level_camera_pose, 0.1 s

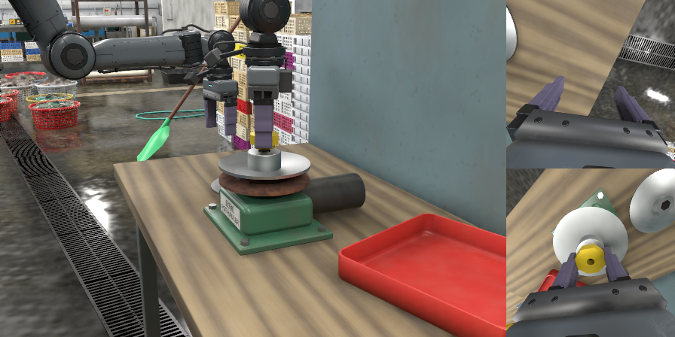R 18 216 872, 0 100 0, 7 0 100, 47. L -86 299 1322, 0 100 0, -52 0 85, 94. Camera 380, 0 30 95, 100 0 0
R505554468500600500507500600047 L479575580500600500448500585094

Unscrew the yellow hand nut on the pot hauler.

R505554468500600500507500600061
